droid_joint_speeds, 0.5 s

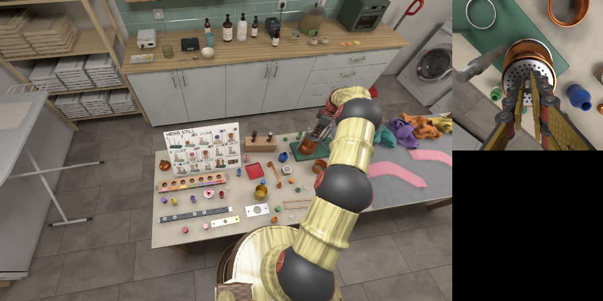R joints 28 56 18 53 0 53 -85, 715 -364 998, 0 0 -100, -84 55 0, 9. Torso joints 417. Base. Camera 52 183 1895, 53 -2 -85, -3 -100 0

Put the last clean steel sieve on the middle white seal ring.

[0.00, 0.04, 0.00, -0.02, 0.00, -0.02, 0.00, 1.00, 0.000, 0.000, 0.000, 0.000]
